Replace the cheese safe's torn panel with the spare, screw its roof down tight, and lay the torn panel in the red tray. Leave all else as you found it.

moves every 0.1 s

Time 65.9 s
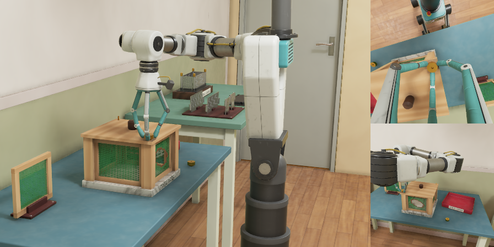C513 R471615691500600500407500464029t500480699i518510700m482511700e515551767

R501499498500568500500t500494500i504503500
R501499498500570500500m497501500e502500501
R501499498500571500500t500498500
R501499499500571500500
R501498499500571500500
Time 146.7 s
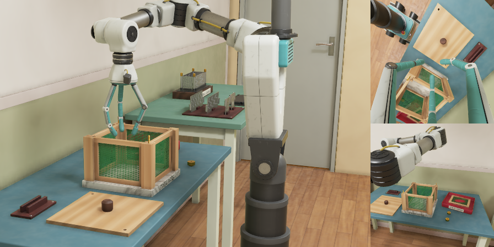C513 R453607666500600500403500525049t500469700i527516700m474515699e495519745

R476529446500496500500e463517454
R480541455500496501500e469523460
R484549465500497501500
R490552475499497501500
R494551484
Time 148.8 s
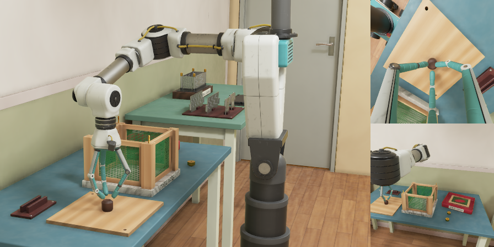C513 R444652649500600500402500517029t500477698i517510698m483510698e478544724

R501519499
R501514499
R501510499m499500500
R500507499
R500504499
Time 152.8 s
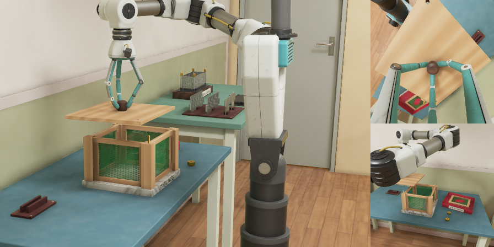C513 R451592696500600499402500518026t500482698i517511699m483511699e510518760

R511513564
R510513560
R509513553
R507513545
R506513535501501500500
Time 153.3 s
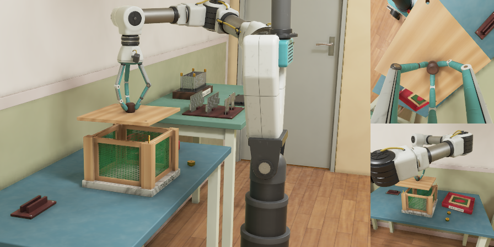C513 R455599720500600499402500518026t500482698i517511699m483511699e526524771

R504513524
R503512513
R502509505
R501504501
hold
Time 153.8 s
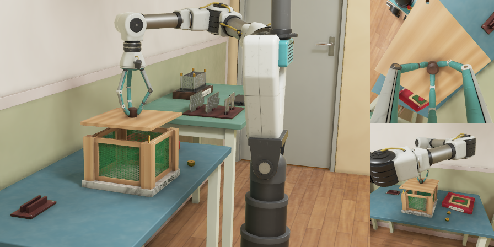C513 R455604725500600500402500519026t500482698i517511699m483511699e530527773

hold
Ri457473475m543475476
hold
hold
R501500498500499500500
R501502499500498501500
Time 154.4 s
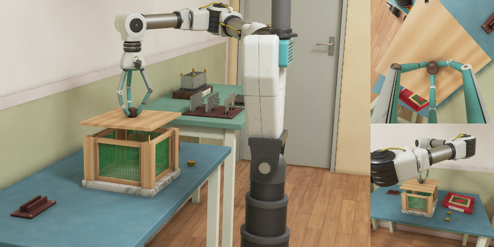C513 R455604725500600500402500519026t500482698i517511699m483511699e530527773

R502504499
R502504499500498502500
Rt500531488
hold
hold
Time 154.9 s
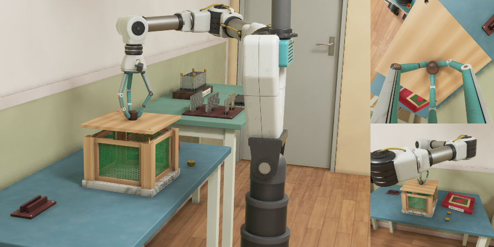C513 R456606726498600500401498516026t500482698i517511699m483511699e531528774

hold
R501498499
R501499499501501500500e501498500
R501501499e502500501
R501502498e502499501
R501504498
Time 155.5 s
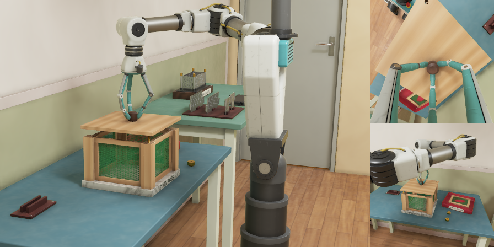C513 R456607726498600501401498517026t500482698i517511699m483511699e531528774

R501504498
R501505499
R501505499
R501505499500500501500
R501504498
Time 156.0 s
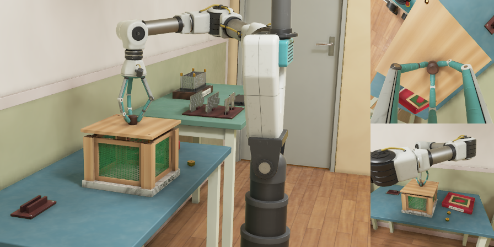C513 R456610726498600501401498517026t500482698i517511699m483511699e531529774

R501504498
R501504498m542474476
R501505499
R501504499
R501504499
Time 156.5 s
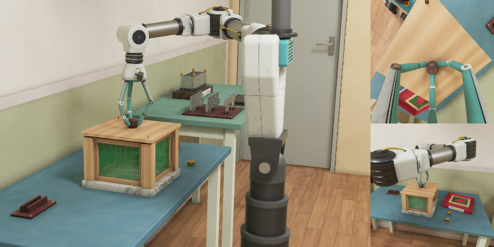C513 R456613726498600500401498517026t500482698i517511699m483511699e531530774

R501503498
R501502498
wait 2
Rt500516495i477486490m523486490
Rt500499500i500500501m500500501
R501498499i501500500m499500500
R501497499t500499500i501501500m499501500
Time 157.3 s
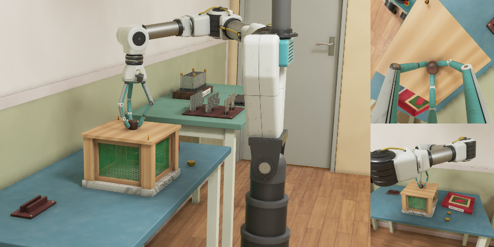C513 R456614726498600501401497517030t500480699i519512700m481512700e530531774

R501493499t500499499i501501499m499501499
R501486500t500498500i501501500m498501500
R505478506500501500500t500491501i507503500m493503500
R510473514500502500500i506503500
R519476530500504500500
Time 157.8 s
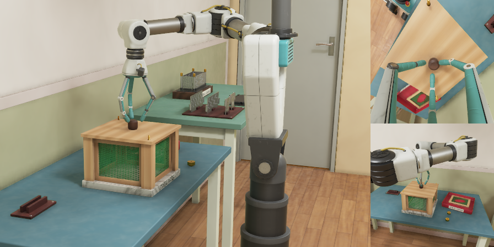C513 R457609728497600500402497518045t500472699i525515699m475515699e533529775

R527483544500505499500e544502514
R532491554500505499500t500499500
R534495558500506499500
R535498559500506499500
R535501559500506499500
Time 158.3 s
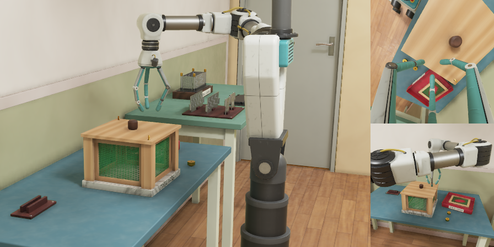C513 R469604749498600500403498525048t500470699i526516699m474515699e554532781

R534507557500506499500
R533515555501505500500
R530528551501505500500
R527539545501506499500
R522549536500506499500
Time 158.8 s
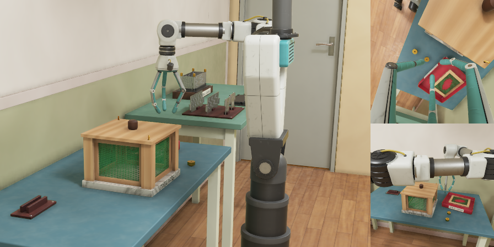C513 R483613772499600500406499533048t500470699i526516699m474515699e572540782

R516555527500506499500
R511556518500505500500
R508553511501505500500
R505546506501504500500
R503538502501503500500e494503501
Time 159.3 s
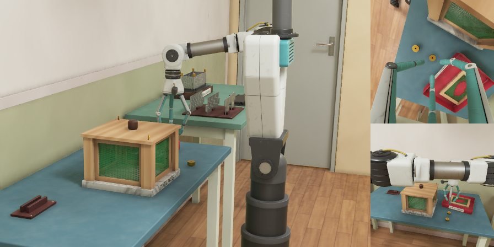C513 R488636781500600500408500540048t500470699i526516699m474515699e575544782

R502530500500502500500e494501501
R501522499
R501514499
R500509499
hold
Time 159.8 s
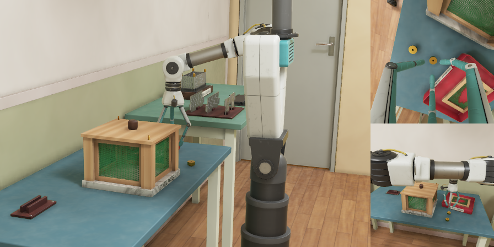C513 R488646781500600500409500542048t500470699i526516699m474515699e573545782

hold
hold
hold
R501504498t500503500i498498500m502498500
R500511498t500504499i496497499m505497499
R499520499t500515496i482489494m519489494
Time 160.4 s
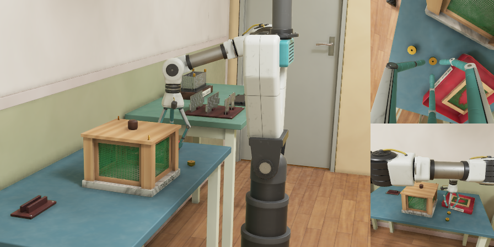C513 R488648781500600500409500542043t500472699i524514699m476514699e572545782

R499526499t500501500i499499500m501499500
R499527499t500511498i487493497m513493497
R500524499t500493502i508505503m491505503
R500519499i506503502m494504502
R501514499t500492502
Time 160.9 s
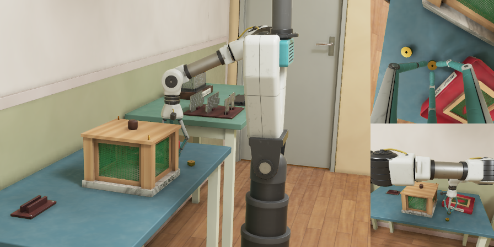C513 R487658781500600500409500542033t500476699i519511698m481511699e568547782

R501510499
R501506498
hold
hold
R501499499
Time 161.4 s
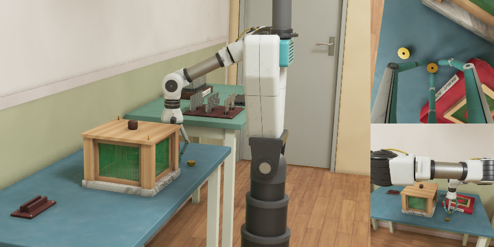C513 R487662781500600500409500542040t500473699i523513699m478513700e567548782

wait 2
Rt500505500i496498500m504497500
hold
Rt500505500i496498500m504497500
Rt500505500i496498500m505498500
Ri496498500m505498500
